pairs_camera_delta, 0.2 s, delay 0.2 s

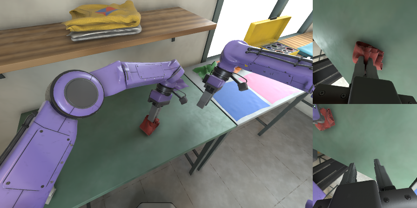R 195 -3 571, -34 80 49, 58 -23 78, 41. L -17 60 584, -35 87 35, 55 -11 83, 8. Base. Head 0 48. Camera 519, 0 -67 -74

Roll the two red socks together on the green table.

R: position x=+0 y=+0 z=+0 | L: position x=+9 y=-8 z=+5 rotation rx=-0.9 ry=-0.7 rz=+0.6 grip=+24 | base forward=+0 left=+0 turn_left=+0.0
